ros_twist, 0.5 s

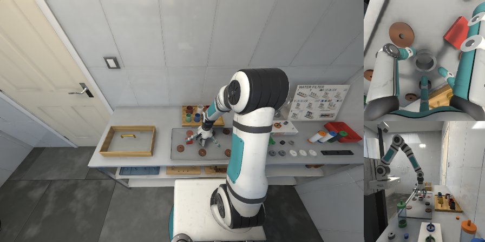R 475 27 55, 0 0 -100, 98 -20 0, 69, tips 0 -42 146, 113 -37 129, 25 35 146, -25 34 146, -111 -36 131. Base. Camera 19 186 820, 64 -1 -77, -1 -100 0

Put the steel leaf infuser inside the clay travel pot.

twist: {linear: {x: 0.001, y: 0.001, z: -0.023}, angular: {x: 0.00, y: 0.00, z: 0.00}}
gripper: {position: 0.069}
thumb: {thumb_x: 0.000, thumb_y: 0.000, thumb_z: 0.000}
index: {index_x: 0.000, index_y: 0.000, index_z: 0.000}
middle: {middle_x: 0.000, middle_y: 0.000, middle_z: 0.000}
ring: {ring_x: 0.000, ring_y: 0.000, ring_z: 0.000}
little: {little_x: 0.000, little_y: 0.000, little_z: 0.000}
cmd_vel: {linear: {x: 0.000, y: 0.000}, angular: {z: 0.000}}
